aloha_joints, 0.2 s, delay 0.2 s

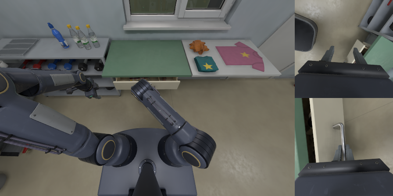R joints -42 96 -28 63 -55 38 5, 607 4 667, 56 -42 -72, -79 -1 -61, 12. L joints -8 11 -30 120 -15 30 -82, 402 341 912, 26 0 -96, 91 34 25, 60. Torso joints 484. Base. Head 0 60. Camera 39 2 1481, 50 0 -87, 0 -100 0
[-0.146, 0.194, -0.531, 2.089, -0.254, 0.518, -1.431, 0.55, -0.740, 1.680, -0.488, 1.098, -0.957, 0.661, 0.089, 0.11, 0.484, 0.000, 0.000, 0.000, 0.000, 1.050]

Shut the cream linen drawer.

[-0.146, 0.194, -0.531, 2.089, -0.254, 0.518, -1.431, 0.55, -0.696, 1.706, -0.481, 1.001, -0.948, 0.697, 0.043, 0.05, 0.484, 0.000, 0.000, 0.000, 0.000, 1.050]
